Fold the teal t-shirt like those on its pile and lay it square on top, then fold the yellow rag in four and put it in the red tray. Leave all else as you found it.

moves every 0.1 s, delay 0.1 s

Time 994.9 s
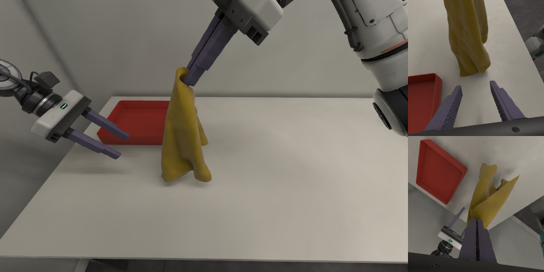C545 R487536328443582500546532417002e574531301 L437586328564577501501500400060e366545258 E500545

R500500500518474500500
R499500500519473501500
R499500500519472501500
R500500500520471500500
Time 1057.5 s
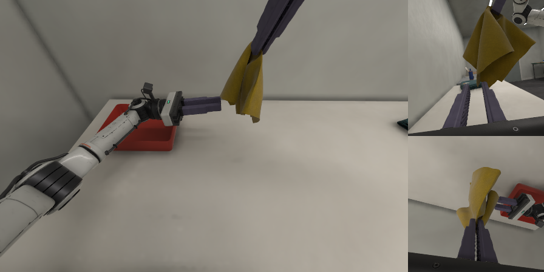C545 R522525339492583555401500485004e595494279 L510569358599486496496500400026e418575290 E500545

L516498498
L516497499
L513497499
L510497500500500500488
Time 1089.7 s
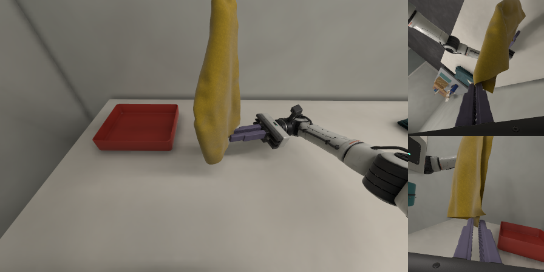C545 R514587339405491471471500596002e588565290 L505503333578562505450559563003e407509293 E500545

R499499500
hold
hold
hold
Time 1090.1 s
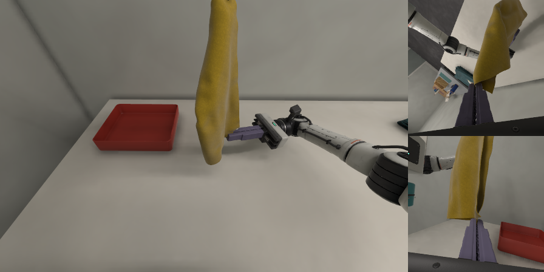C545 R513587339405491472471500596002e588565290 L505504333578562505450559563003e407509293 E500545

hold
hold
hold
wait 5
R503499502503503494500 L498502500496497499500
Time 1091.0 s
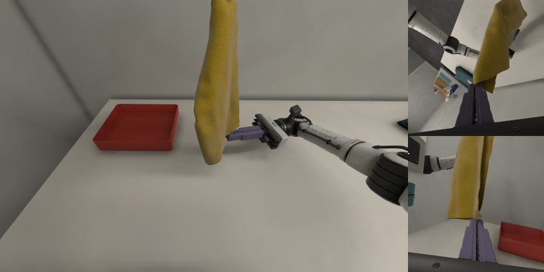C545 R513587339405491472471500596002e588565290 L505503333578562505450559563003e407509293 E500545

R506497503505506488500 L496504500491494499500
R512493503506508486500 L492506500489493499500
R516489503507508487500 L489509500489493499500
R517486504507507487500 L486513501489493498500
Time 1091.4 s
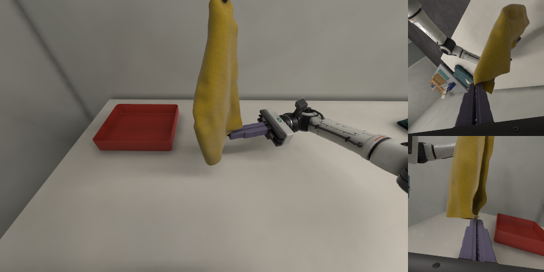C545 R517585340402509480480496598002e603555284 L503506333579561504446567551003e404511292 E500545

R516484504506507487500 L483515502489494498500
R514482504506507487500 L480517502489494499500
R511481503507507487500 L478518502489494499500
R506481503506507486500 L477519502489493499500
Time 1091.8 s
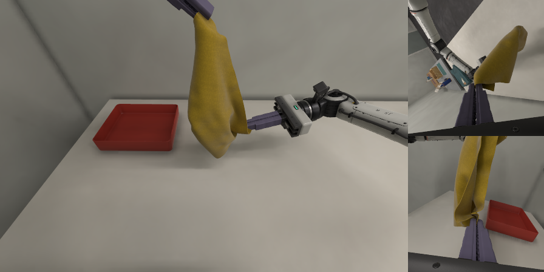C545 R523578342405529493489490599002e614544277 L495512334580560501443575533003e396517290 E500545

R502481502506507486500 L475520502489493499500e479512489
R500478502506507487500 L474521502489494499500
R500475502506508487500 L473521503490494499500
R500473502507508487500 L473521502489493499500
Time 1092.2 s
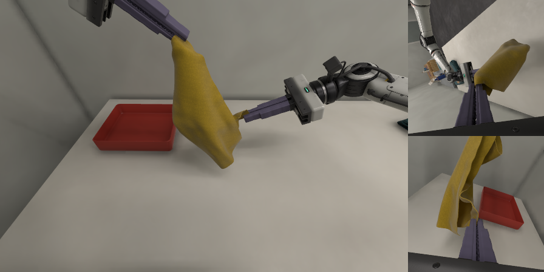C545 R524568343413548506497482598002e619533272 L484521335581558500443581515003e387523285 E500545

R500472501507507487500e503470492 L473519502489493499500
R499471501506507487500 L474518502489494499500
R499470502506507487500 L475518502489494499500
R499471501506507486500 L476516502490493499500
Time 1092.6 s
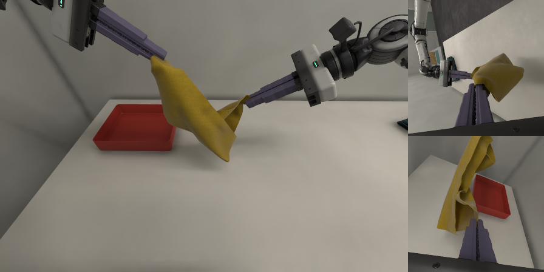C545 R524556344425563521504472596002e619520269 L472530336583556499444583495003e381528280 E500545

R498472501506507486500 L478513501490493499500
R498473500506507487500 L480511500489493499500
R498475500506507487500 L482509501489493498517
R498478501506508487500 L485506501490494498500
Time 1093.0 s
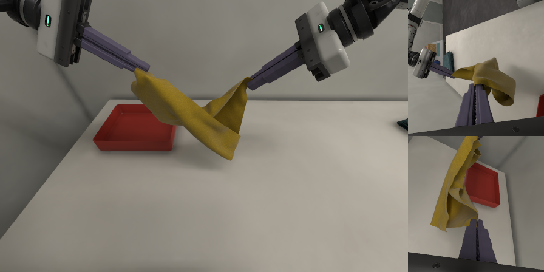C545 R523544344442574535507462592002e614508269 L463536336584554499447581476003e376532275 E500545

R498480501507508487500e483469500 L487503500490494499538
R497482501506507487500e482470499 L488502500490494499500
R495483501506506488500 L487503500490494499500
R492484501505506489500 L485507500489493499500
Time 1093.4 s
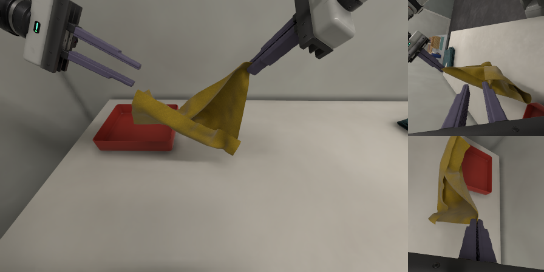C545 R522535344462579547508452587002e606495270 L457537336585552499452578459041e374532272 E500545

R489484500505506490500 L484509500488493498500e493500490
R487484499505506490500 L482512500489493498500
R486485499506506489500 L481514501489493499500
R486485500506506489500 L482517502488493499500
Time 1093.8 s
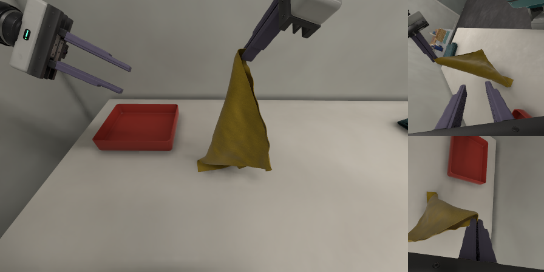C545 R517528344480580556508444583002e594484271 L450541336587550500460570441041e371533268 E500545

R486486500505506489500 L484518502489493498500
R486487500505506489500 L488519502489493498500
R487488499506505489500 L492519502489493499500
R489490500506505490500 L497520502489493499500
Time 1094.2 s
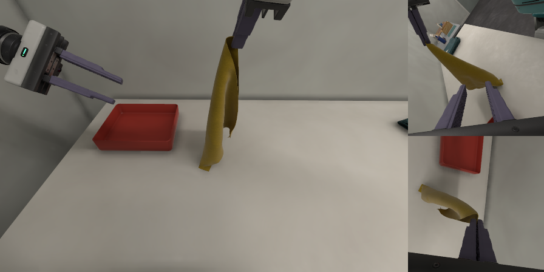C545 R511522344499577564505437577002e579476271 L444549337588547501469560426041e369536265 E500545

R492491500505506490500 L502521502489493499500
R495494500505506489500 L506523502490493499500
R498496500505505490500e472489495 L508526503490494499500
R499497500503503494500 L510528503490494499500
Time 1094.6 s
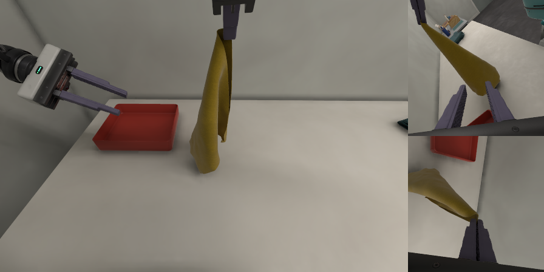C545 R508519344516571569501430572002e565471269 L445559338589546502478547414041e368539264 E500545

L512528504490494499500
L513529504490493499500
L513529504490493499500
R500500500 L512528503490493498500
